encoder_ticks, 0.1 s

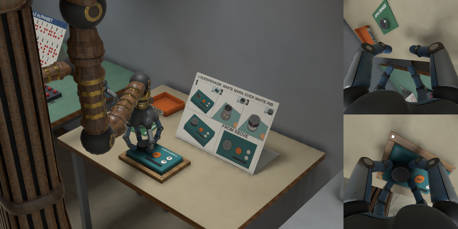R joints -4 -3 -37 97 -2 -94 136, 405 58 68, 0 0 -100, -9 -100 0, 68, tips 0 -44 179, 43 0 178, 0 44 179, -44 0 179. L joints 9 -40 3 128 -2 -57 30, 368 332 139, 49 16 -86, -63 -61 -47, 72, tips 0 46 179, 46 0 179, 0 -46 179, -46 0 179. Torso joints 630. Base. Camera -458 -1544 1286, 46 73 -51, 84 -54 -2
2005,2019,1623,3147,2028,973,3597,68,0,-44,179,43,0,178,0,44,179,-44,0,179,2156,1592,2083,3502,2029,1400,2390,72,0,46,179,46,0,179,0,-46,179,-46,0,179,630,0,0,2048

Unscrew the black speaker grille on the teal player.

2004,2020,1622,3143,2029,976,3599,69,0,-44,179,43,0,178,0,44,178,-44,0,179,2156,1592,2083,3502,2029,1400,2390,72,0,46,179,46,0,179,0,-47,179,-46,0,179,630,0,0,2048
